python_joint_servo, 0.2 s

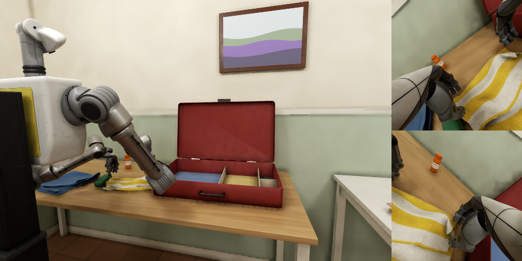R joints 24 24 -42 111 11 -80 42, 598 -102 85, 0 0 -100, 97 23 0, 37, tips 14 24 134, 25 77 136, 6 78 136, -11 78 131. L joints 15 17 -42 117 -7 -94 54, 537 111 84, 0 0 -100, -99 -11 0, 38, tips 14 -24 134, 25 -77 135, 6 -77 135, -12 -79 131. Torso joints 815. Base. Camera -506 -756 509, 95 29 -14, 29 -96 -2
right.servo_j([0.419, 0.423, -0.740, 1.929, 0.193, -1.396, 0.727])
right.gripper.move(0.037)
right.move_thumb(0.014, 0.024, 0.134)
right.move_index(0.025, 0.077, 0.136)
right.move_middle(0.006, 0.078, 0.136)
right.move_ring(-0.011, 0.078, 0.131)
left.servo_j([0.267, 0.293, -0.742, 2.038, -0.130, -1.635, 0.946])
left.gripper.move(0.038)
left.move_thumb(0.014, -0.024, 0.134)
left.move_index(0.025, -0.077, 0.135)
left.move_middle(0.006, -0.077, 0.135)
left.move_ring(-0.012, -0.079, 0.131)
torso.move(0.815)
base.move(0.000, 0.000, 0.000)

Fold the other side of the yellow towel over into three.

right.servo_j([0.400, 0.434, -0.761, 1.926, 0.201, -1.337, 0.687])
right.gripper.move(0.035)
right.move_thumb(0.014, 0.025, 0.134)
right.move_index(0.025, 0.075, 0.135)
right.move_middle(0.006, 0.077, 0.135)
right.move_ring(-0.011, 0.077, 0.131)
left.servo_j([0.242, 0.256, -0.776, 2.010, -0.206, -1.641, 0.999])
left.gripper.move(0.036)
left.move_thumb(0.014, -0.025, 0.134)
left.move_index(0.025, -0.076, 0.135)
left.move_middle(0.006, -0.076, 0.135)
left.move_ring(-0.012, -0.078, 0.131)
